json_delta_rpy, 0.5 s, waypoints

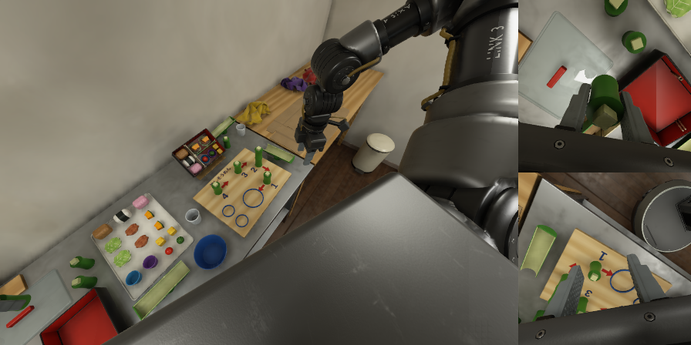R 380 -360 253, 0 0 -100, -94 34 0, 54. L 399 526 164, 0 0 -100, -62 -79 0, 35. Base. Camera 113 -35 709, 50 -28 -82, -49 -87 0

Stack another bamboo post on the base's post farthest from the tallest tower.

{"right": {"position": {"x": 0.0, "y": -0.2, "z": -0.1}}, "left": {"position": {"x": 44.6, "y": -206.8, "z": 1.5}, "rotation": {"roll": -0.2, "pitch": 0.1, "yaw": 1.0}, "grip": 0.22}}
